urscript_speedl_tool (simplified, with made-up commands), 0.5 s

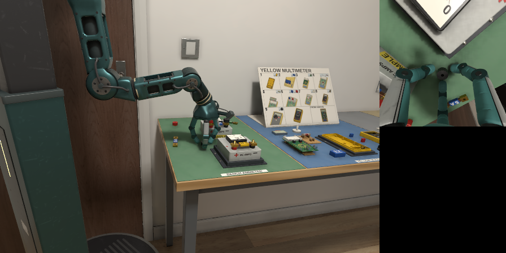R 65 333 757, 0 100 0, -87 0 -49, 38, tips 0 -27 153, 24 14 153, -23 14 152. Base. Camera 352, 1 34 94, 100 -3 0

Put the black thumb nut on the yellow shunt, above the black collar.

speedl(in_tool([0.000, 0.000, 0.001, 0.00, 0.00, 0.00]), a=5)
rq_move(207)
set_thumb([0.000, 0.010, 0.001])
set_index([-0.010, -0.006, -0.002])
set_middle([0.008, -0.005, -0.001])
set_base([0.000, 0.000, 0.000])
